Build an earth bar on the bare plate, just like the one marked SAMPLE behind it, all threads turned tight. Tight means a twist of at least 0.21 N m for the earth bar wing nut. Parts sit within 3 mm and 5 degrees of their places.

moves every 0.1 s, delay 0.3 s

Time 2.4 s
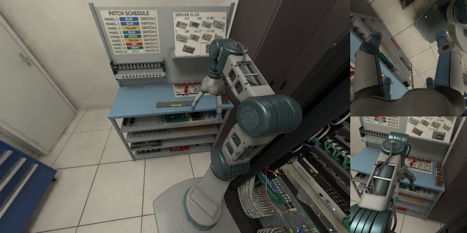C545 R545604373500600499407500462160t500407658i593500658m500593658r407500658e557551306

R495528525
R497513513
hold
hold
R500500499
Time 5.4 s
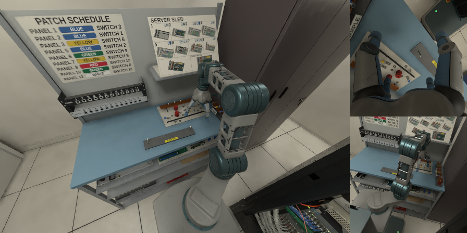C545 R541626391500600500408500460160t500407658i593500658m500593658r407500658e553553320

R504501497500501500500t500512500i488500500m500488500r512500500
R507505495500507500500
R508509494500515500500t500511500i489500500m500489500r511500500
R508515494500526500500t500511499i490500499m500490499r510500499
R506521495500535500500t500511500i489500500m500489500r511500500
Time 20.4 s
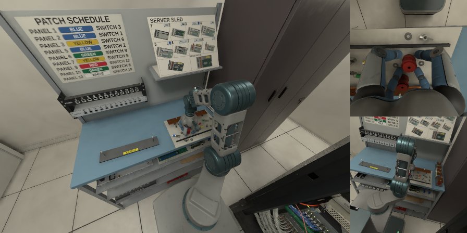C545 R525662377500600500409500541051t500465657i534500657m500535658r465500657e545553323

hold
Rt500511500i489500500m500488500r512500500
hold
Rt500511500i489500500m500487500r512500500
Rt500500499i498500499m500497499r502500499
Rt500504497i491500495m500490495r509500495
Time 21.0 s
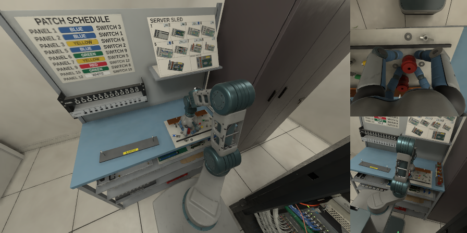C545 R525662377500600500409500541041t500470657i530500657m500531658r470500658e545553323

Rt500509495i483500491m500483490r517500491
Rt500507497i487500494m500488493r512500494
Rt500501500i496500499m500497499r503500499
hold
Rt500501500
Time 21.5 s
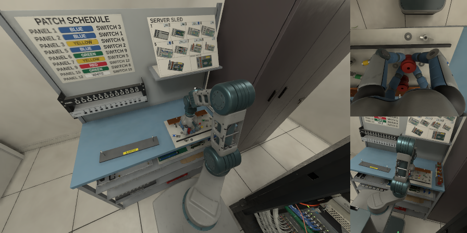C545 R525662377500600500409500541027t500476656i523500656m500522656r478500656e545553323

Ri497500499m500498500
R500499500m500498499
R500497500i497499499r503499499
R500485500i496499498r503499498
R500466500t500503499i495499498m500496498r505499498
R490455497i494499497m500495498r506499497
R472454491t500504498i493499497m500494497r507499497
R453465485t500505497i492499496m500493497r508499496
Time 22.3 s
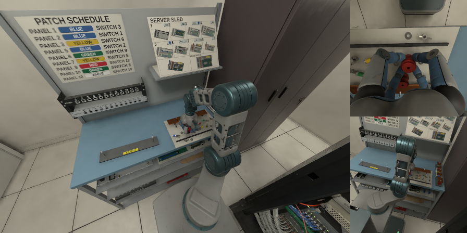C545 R525657377500600500409500541028t500475656i524500656m500523656r477500656e546553321

R440481480499500500500t500506497i491499496m500492496r509499496
R434493479i490499495m500491496r510499495
R432498478t500506497i489498495m500490495r511498495
R432500478t500507497i488498494m500489495r512498494e471501513
R433500478t500508497i487498494m500488495r513498494
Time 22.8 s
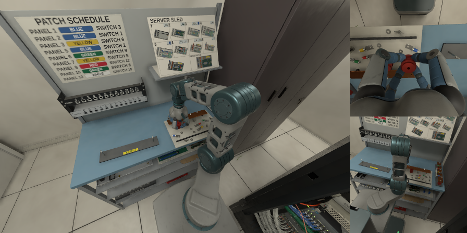C545 R500640369500600500409500541027t500476655i523500656m500522655r477500655e541551314

R445503481i486498493m500487494r514498493
R462509487t500509496i485498492m500486493r515498493
R481510494t500510496i483498492m500485493r516498493
R494505499i483498492r516498493
Rt500508497i487498494m500488495r513498494
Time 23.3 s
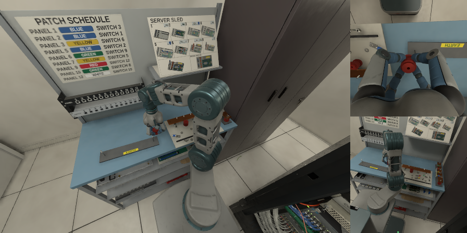C545 R471641360501600500409501541026t500477655i522500655m500522655r478500655e528552319

Rt500505498i490498496m500492497r510498496
Ri490498496r510498496
Ri490498495r510498495
Rt500506497i489498495m500491496r510498495
Ri489497495r510497495
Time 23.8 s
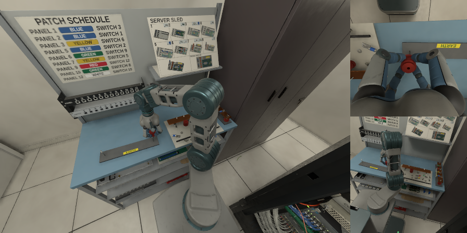C545 R468643359500600500409500541026t500477655i523500655m500522656r478500656e523552320

Ri490497495r510497495
Ri490497495r510497495
Ri490497495r510497495
R498502501i490497495r510497495
R495507502i490497495r510497495
R495510503i490497495m500492496r510497495
R498509502i490497495r510497495
R500507500i490497496r510497496
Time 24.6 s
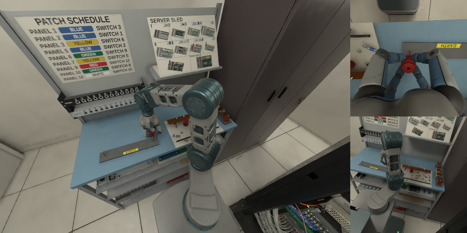C545 R468644359500600500409500541026t500477655i523500655m500522656r478500655e523552320

R500505500i490497496r510497496
R500504500i490497496r510497496
Ri489497495r510497495
Ri489497495r510497495
Ri489497495r510497495
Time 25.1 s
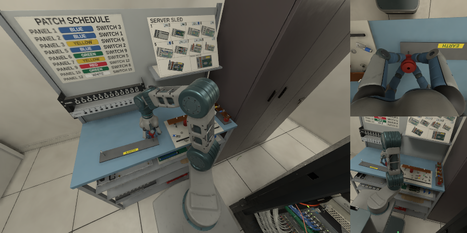C545 R467648360500600500409500541026t500477655i523500655m500522655r478500655e521553322

Ri489497496r510497496
R500505500i489497495m500492497r510497496
R500515500t500507497i489497495r510497496
R500522500i489497495r510497495
R500525500i488497495m500491496r511497495
R501523500t500509496i486496493m500488494r513496493
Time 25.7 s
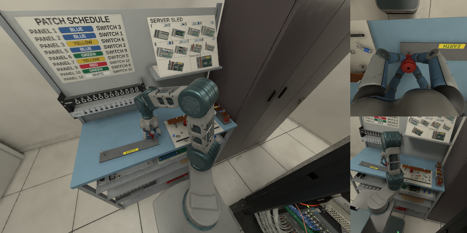C545 R467651360500600500409500541026t500477655i522500655m500522656r478500656e519553323

R500517500t500510495i484496492m500486493r515496492
R500511500i483496491m500485493r516496492
R500506500t500508496i486496493m500489495r513496494
R500503500t500506498i490496495m500493497r509496496
Rt500507497i489496494m500492496r510496495
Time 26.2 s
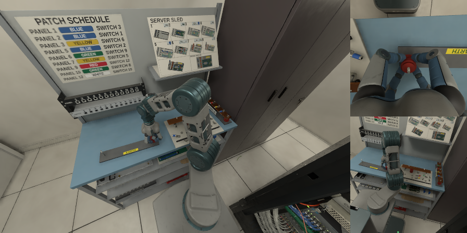C545 R467661360500600500409500541025t500477655i522500655m500522655r478500655e515555326

Rt500509496i486496493m500490495r513496494
Rt500510495i484496492m500487494r515496493
Rt500511495i483496492m500486494r516496492
Rt500505498i491498496m500493497r508498496
Rt500499500i501500500m500501500r499500500
Rt500498500i502500500m500502500r498500500
Rt500496500i504500500m500504500r496500500
Rt500493501i507500501m500509501r492500501
Rt500490502i510500502m500512502r489500502
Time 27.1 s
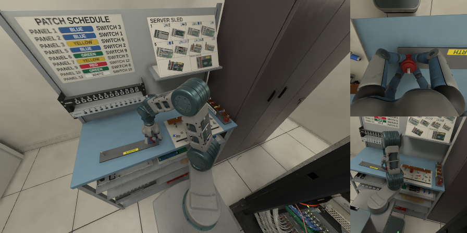C545 R467662360500600500409500541027t500476655i523500655m500523655r477500655e515555326

Ri509500502
Rt500496501m500505501r495500501
Rt500499501i502500501
hold
R500497500
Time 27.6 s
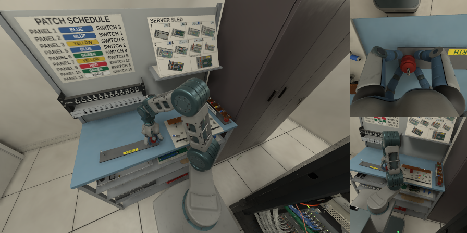C545 R467662360500600500409500541049t500466657i533500657m500534657r467500657e515555326

R500494500
R500487500
R500479500
R500473500
R501470500
R500475500
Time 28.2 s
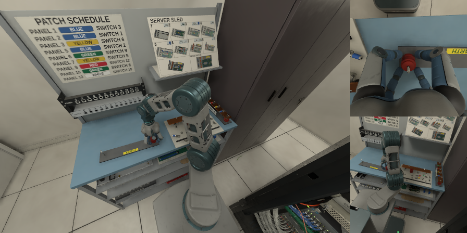C545 R467659360500600500409500541050t500466658i534500658m500534657r466500657e516554325

R500487500
hold
hold
hold
R503489502t500502499i497500499m500498500r502500500
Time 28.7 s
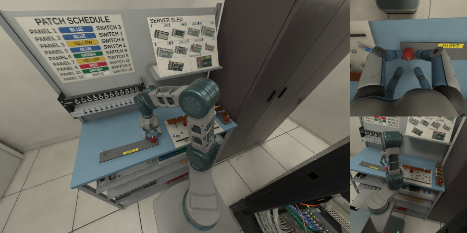C545 R467647360500600500409500541050t500466658i534500658m500534657r466500657e521553321

R510479507t500506498i490500497m500491498r508500498
R530482519t500502499i496500499m500497499r502500499
R548492532t500506498i490500497m500491497r509500497
R559498538t500500501i500500501m500499500r501500500
R560499539t500504499i494500498m500493498r507500498
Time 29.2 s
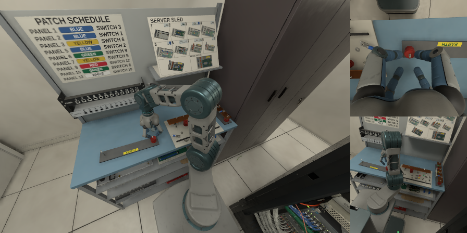C545 R469643361500600500409500541046t500468657i532500657m500532657r468500657e523552321

R559500538t500497502i507500502m500505502r495500502
R559500539i506500502
R559500539e519505515
R556501536
R542505526r499500501
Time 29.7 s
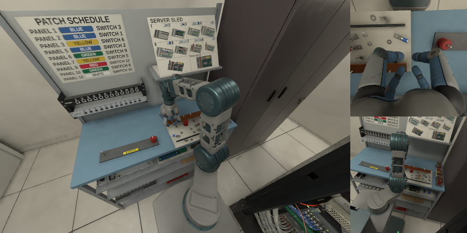C545 R497640380499600500409500541035t500472656i525500655m500526655r474500655e535552323

R524509516
R509506507
R502502502
R500500500
hold
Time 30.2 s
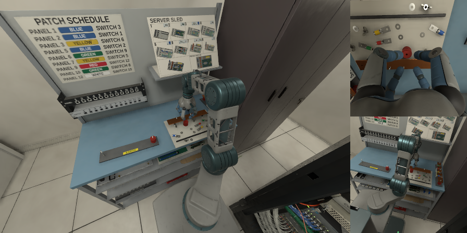C545 R522642396499600499409500541044t500468658i531500658m500531657r468500657e542555330

hold
hold
hold
R500517500
R500533500
R500536500
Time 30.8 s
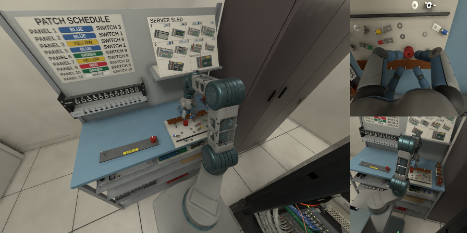C545 R523643396500600500409500541044t500468658i531500658m500531657r468500658e542555331

R500530500
R500522499
R500516499
R500509500
R500505500
